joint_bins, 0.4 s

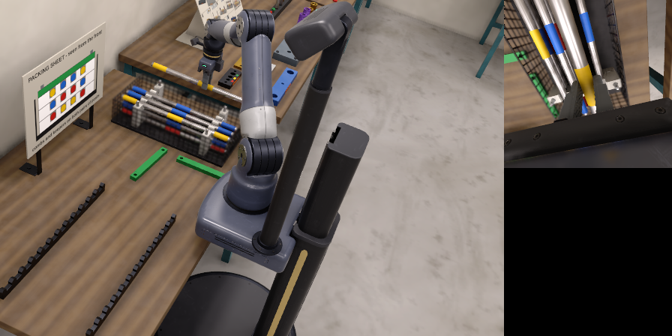R joints 49 44 72 0 65 -50, 404 -391 1018, 0 1 -100, 2 -100 -1, 19. Torso joints 573. Base. Camera -186 1260 2137, 16 -75 -64, -91 -36 21

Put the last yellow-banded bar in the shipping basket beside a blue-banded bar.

117 166 93 128 125 139 0 128 128 128 128
